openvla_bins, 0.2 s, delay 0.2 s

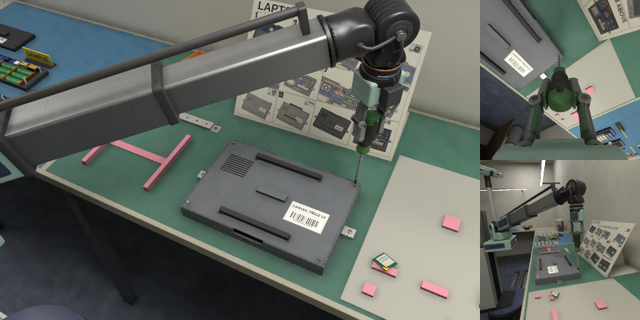R 245 -61 868, 6 67 74, 90 -36 25, 31. Base. Camera 820, -6 -67 -74

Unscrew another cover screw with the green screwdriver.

127 129 128 133 185 191 58 128 128 128
